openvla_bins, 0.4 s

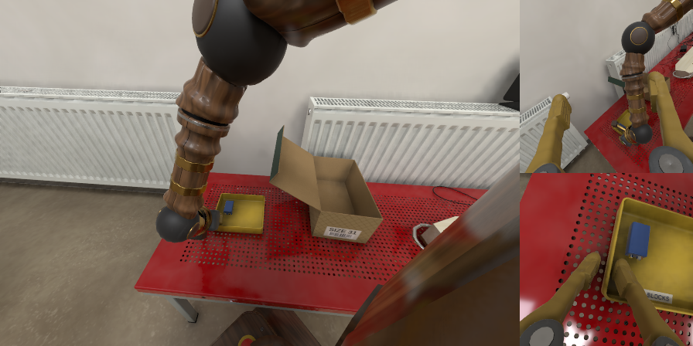R -140 135 520, 4 22 97, 100 5 -5, 18. L -254 -88 94, 70 -38 61, 71 50 -50, 100. Head -40 38. Camera 455, 1 -78 -62

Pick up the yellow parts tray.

128 128 128 128 128 128 2 128 128 128 128 128 128 255 128 128
